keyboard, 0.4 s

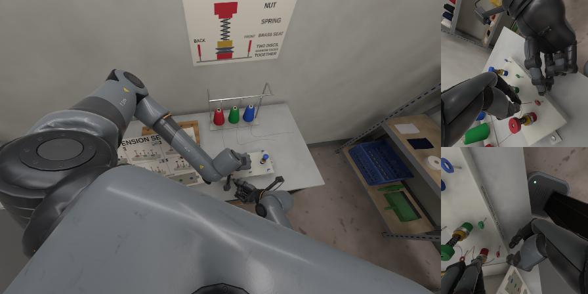R 70 679 173, -75 22 62, 4 96 -29, 5, tips 17 32 124, 25 62 125, 6 44 75, -13 40 66. L 70 650 249, -28 90 32, -96 -23 -18, 0, tips 16 -42 123, 24 -51 125, 6 -44 69, -13 -41 61. Base. Head 22 62. Camera 741, 0 88 47, 100 0 0

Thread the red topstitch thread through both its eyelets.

R> x1 L> a3 f7
